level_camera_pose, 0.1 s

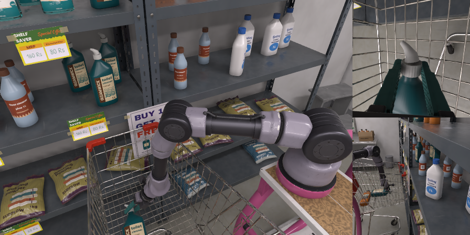R -235 1064 653, -59 81 -4, 76 57 32, 32. Camera 1681, -1 61 79, 100 2 0
R441766413441581496576557532032

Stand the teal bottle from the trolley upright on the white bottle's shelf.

R441765414440580495574557535000
